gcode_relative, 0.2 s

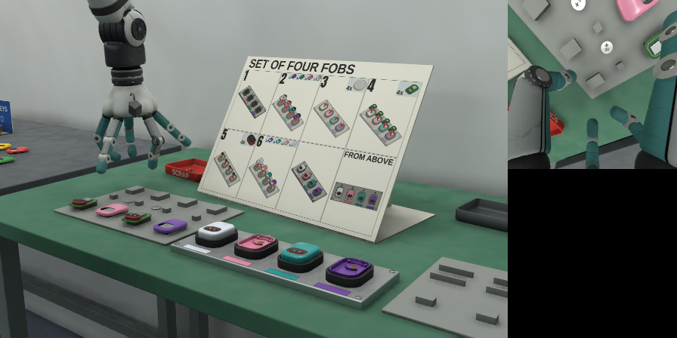R 600 -65 873, 5 0 -100, 27 96 1, 64, tips 0 -48 147, 112 -37 129, 20 28 137, -21 30 139, -112 -37 130. Base. Camera -388 -700 1138, 90 35 -24, 36 -93 -1

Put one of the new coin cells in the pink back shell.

G91 G1 X-24.7 Y-8.5 Z-2.6 A0.0 B1.2 C6.8 S45.2
M100 (thumb) 0.0 7.0 -7.2
M100 (middle) -4.3 -5.7 -1.0
M100 (ring) 4.3 -5.4 -1.6
